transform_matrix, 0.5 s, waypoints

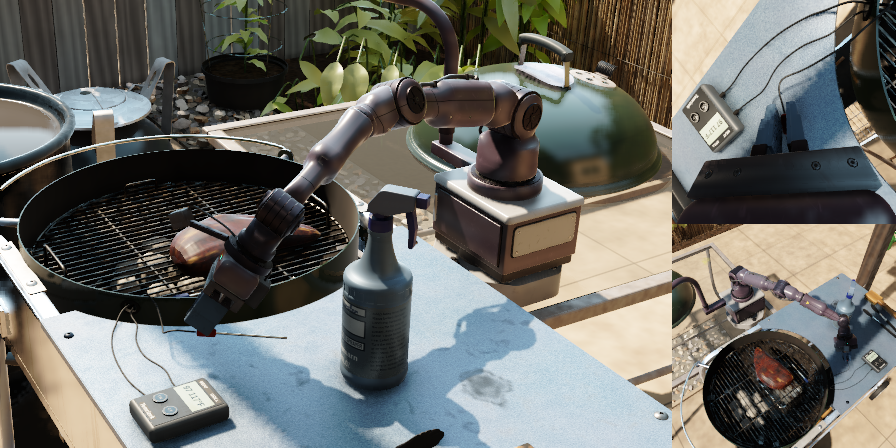R 649 159 884, 55 -19 -81, -52 -84 -16, 10. Camera 1157 1297 1641, -48 -76 -44, -85 52 2
matrix: 0.651 -0.524 0.549 0.649 -0.512 -0.837 -0.191 0.159 0.560 -0.157 -0.814 0.884; gripper: 0.010

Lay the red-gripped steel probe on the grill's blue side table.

matrix: 0.621 -0.560 0.548 0.644 -0.562 -0.806 -0.186 0.193 0.546 -0.193 -0.815 0.853; gripper: 0.000
